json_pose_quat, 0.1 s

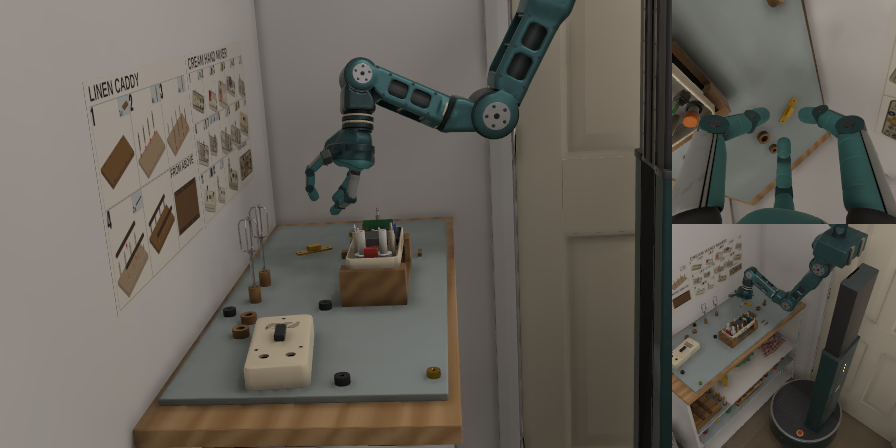R 550 68 144, 45 -23 -86, 45 -78 44, 41, tips 0 -29 152, 25 14 152, -25 14 153. Base. Camera 333 1718 527, 12 -96 -25, -99 -10 -8
{"arm": {"position": [0.550, 0.068, 0.144], "rotation": [0.182, 0.924, 0.279, 0.190], "gripper": 0.041, "thumb": [0.000, -0.029, 0.152], "index": [0.025, 0.014, 0.152], "middle": [-0.025, 0.014, 0.153]}, "base": [0.000, 0.000, 0.000]}

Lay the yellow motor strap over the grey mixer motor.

{"arm": {"position": [0.558, 0.057, 0.136], "rotation": [0.211, 0.866, 0.401, 0.211], "thumb": [0.000, -0.029, 0.153], "index": [0.024, 0.014, 0.152], "middle": [-0.025, 0.015, 0.152]}}
